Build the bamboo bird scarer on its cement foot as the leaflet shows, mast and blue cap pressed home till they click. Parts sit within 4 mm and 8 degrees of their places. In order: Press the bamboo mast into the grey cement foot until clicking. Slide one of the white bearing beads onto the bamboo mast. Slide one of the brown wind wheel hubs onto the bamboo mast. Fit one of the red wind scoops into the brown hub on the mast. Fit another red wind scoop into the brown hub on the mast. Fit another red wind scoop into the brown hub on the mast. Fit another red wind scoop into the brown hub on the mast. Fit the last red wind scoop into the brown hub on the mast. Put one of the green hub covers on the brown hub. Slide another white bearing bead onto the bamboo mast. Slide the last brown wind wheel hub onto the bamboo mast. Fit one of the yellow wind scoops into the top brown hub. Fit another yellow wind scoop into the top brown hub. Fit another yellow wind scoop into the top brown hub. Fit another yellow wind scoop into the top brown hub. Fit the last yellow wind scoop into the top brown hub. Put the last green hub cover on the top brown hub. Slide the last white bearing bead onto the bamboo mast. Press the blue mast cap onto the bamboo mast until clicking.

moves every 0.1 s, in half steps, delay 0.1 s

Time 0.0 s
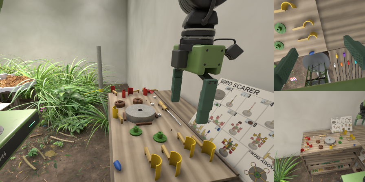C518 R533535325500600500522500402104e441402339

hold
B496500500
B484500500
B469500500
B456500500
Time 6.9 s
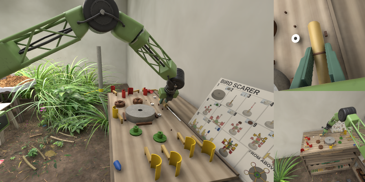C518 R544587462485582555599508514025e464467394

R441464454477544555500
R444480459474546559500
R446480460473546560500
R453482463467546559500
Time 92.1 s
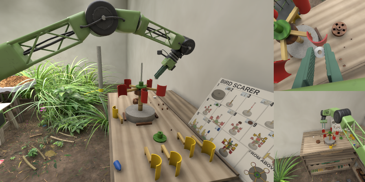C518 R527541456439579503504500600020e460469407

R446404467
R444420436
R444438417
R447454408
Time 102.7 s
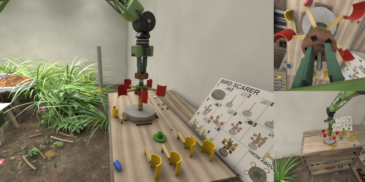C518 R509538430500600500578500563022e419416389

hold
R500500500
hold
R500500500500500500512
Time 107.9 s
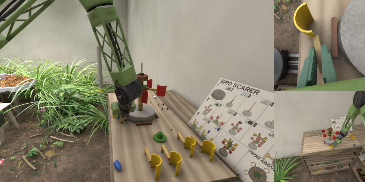C518 R479595419476582552591500542011e449438375

hold
R483494491
R471486478
R481476448
R507472424
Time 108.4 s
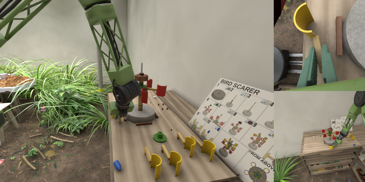C518 R476593415476582552591500542011e446435371

R538474418
R558484429
R551506452
R528518472
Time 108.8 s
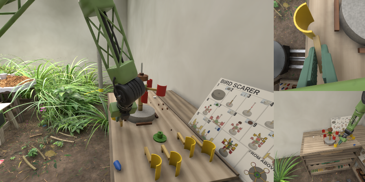C518 R484589399475582552591500542011e448435359

R513516490
hold
hold
R498500501
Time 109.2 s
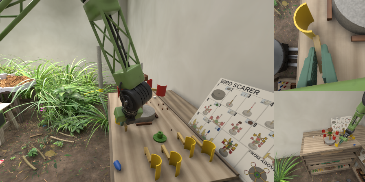C518 R487592397476582552591500542011e450437358

hold
hold
R500508500
R500516500
R500518500
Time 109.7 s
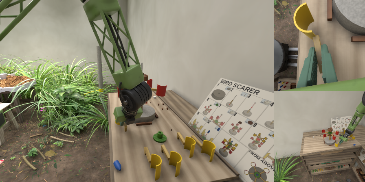C518 R486593397476582552591500542011e451438359

R500514500
R500508500
R500504500
hold
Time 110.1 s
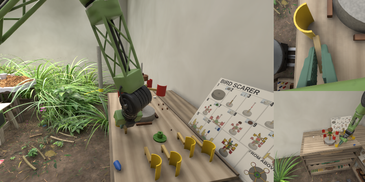C518 R487595397476582552591500542011e452439359

hold
R500500500500500500513
hold
hold
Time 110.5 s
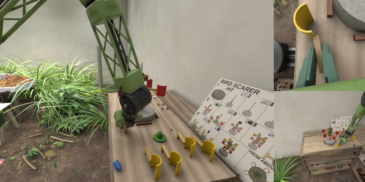C518 R486596397476582552591500542024e453439359

hold
R502488496
R504468491
R505448488487500494500
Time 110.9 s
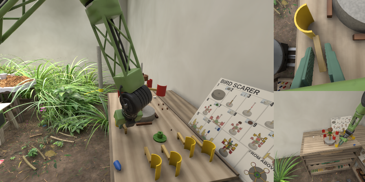C518 R487592396476582552591500542024e451437358

R504440491463500484500
R499450498453500479500
R499474503457500479500
R500492504462500483500
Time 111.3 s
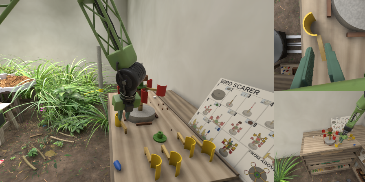C518 R487583395486594531591500542024e439426364

R500496507465500483500
R499500505468500484503
R498514504471500487500
R498520504478500490500
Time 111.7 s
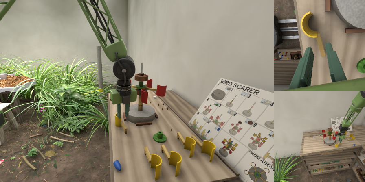C518 R487584396498600504591500542027e431421377

R499512503
hold
hold
hold
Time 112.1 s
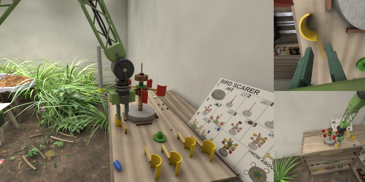C518 R487585397500600500591500542027e431422379

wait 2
R500516500
R500532500
R500542500
R500542500
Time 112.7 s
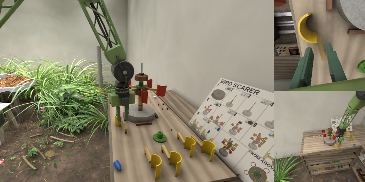C518 R487590397500600500591500542027e434425380

R500540500
R500532500
R499514498
hold
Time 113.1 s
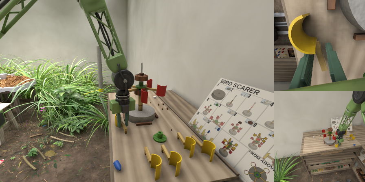C518 R487597397500600500591500542027e439430381

R500500500
R500500500500500500473
hold
hold
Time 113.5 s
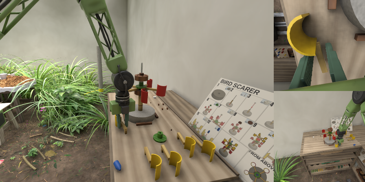C518 R487597396500600500591500542020e439430381

hold
hold
hold
hold
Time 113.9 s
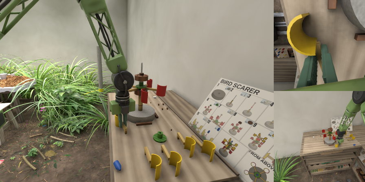C518 R487597397500600500591500542011e439430381

hold
R498478501
R498452501
R494420506
R489398513500498500500
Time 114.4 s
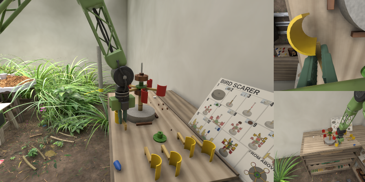C518 R486588397500600500591500542011e432423380

R483382519500496500500
R483378522500494500500
R482380524
R478380527498496501500
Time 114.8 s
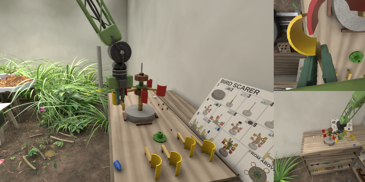C518 R483562402501600500589500545011e413409377

R480380525499494503500
R481382527501494502500
R483382531500494500500
R483382535500492500500
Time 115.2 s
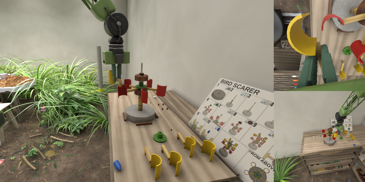C518 R478536407500600499587500549011e396399374

R494386545500488500500
R506396554501486502500
R527428574501480502500
R550466589500476500500
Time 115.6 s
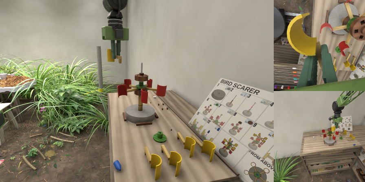C518 R479514419500600500581500558011e388396376

R566514593500474500500
R570550584503476501500
R564576569503480501500
R547588553502484499500
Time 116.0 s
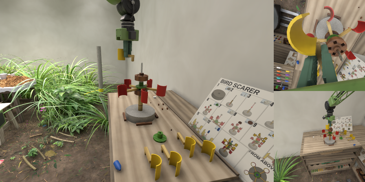C518 R493522437499600500570501571011e403406388

R527576531501490497500
R512554512
R503528501
hold
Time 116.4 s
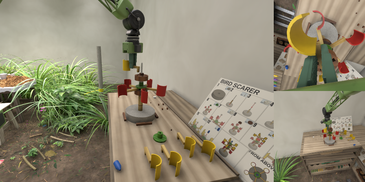C518 R497534441500600500567500574011e410411393

hold
hold
R500510500
R500518500
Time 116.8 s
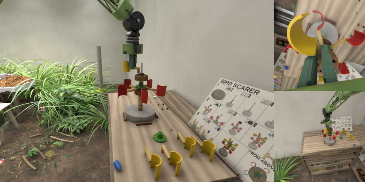C518 R497535441500600500567500574011e410411393

R501524502
R500524500
R500522500
R500518500
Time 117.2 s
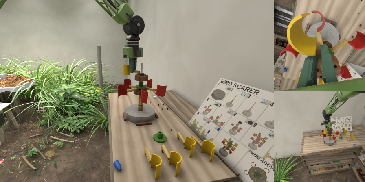C518 R497540441500600500567500574011e412413394

R500510500
hold
hold
hold
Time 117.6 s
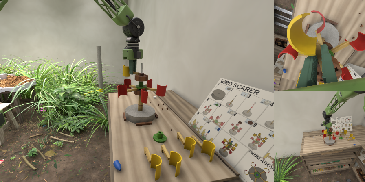C518 R497541441500600500567500574011e412413394

R500500500500500500515
hold
hold
hold
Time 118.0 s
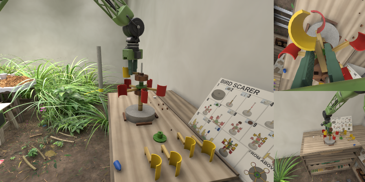C518 R497541441500600500567500574026e412413394

R500488500
R500466500
R497442488500502500500
R492426463500506500500
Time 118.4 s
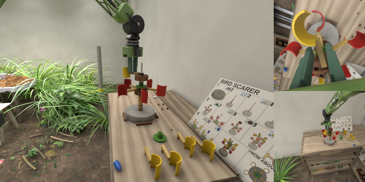C518 R497534440500600500567500574026e410411392

R489444430500512500500
R485488402500518500500
R484534389500520500500
R483554387500520500500
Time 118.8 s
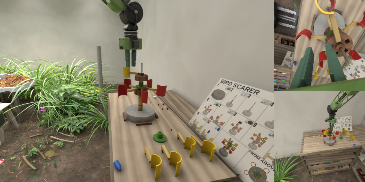C518 R494530421501600500576499566026e404405381

R488562389500520500500
R495566392498520501500
R502568392498518501500
R510568394500518500500
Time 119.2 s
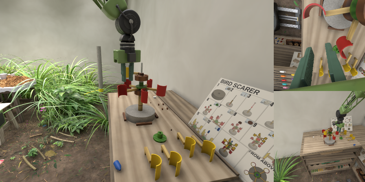C518 R492544398500600500584500554026e409405372

R520568396500520500500
R528570398498520501500
R538568399498520501500
R544568400500520500500
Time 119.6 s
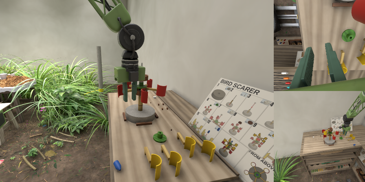C518 R497557378500600500590500543026e417409364

R550568404500518500500
R554568406499518498500
R552568411497518499500
R548568416497516499500
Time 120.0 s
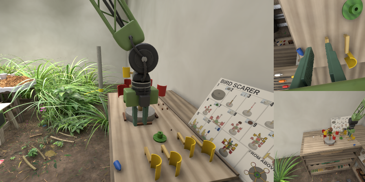C518 R509574355500600500596500528026e435422351

R541562435500514500500
R526550457
R511532480499504498500
hold
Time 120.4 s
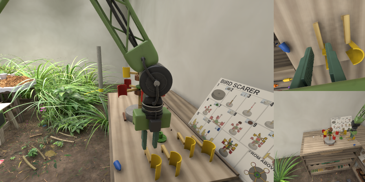C518 R515585345500600500598500521026e444430345

R500502500
hold
hold
R500514500
R500530500
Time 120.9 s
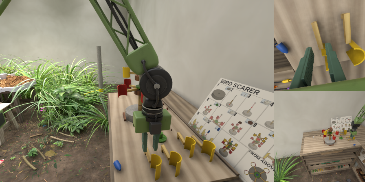C518 R515585345500600500598500521026e445431345

R503542501
R501544502
R500540500
R500530500
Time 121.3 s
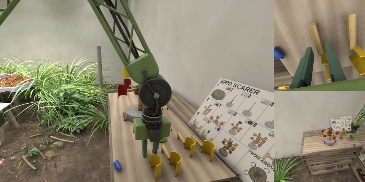C518 R515594345500600500598500521026e450436345

R500514500
R500506500
hold
R500500500500498500474
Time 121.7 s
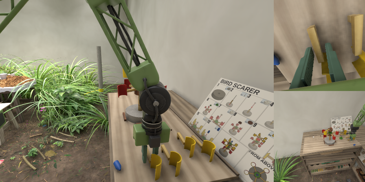C518 R515597345500600500598500521026e451437345

R500500500
R500500500500500500500
hold
hold
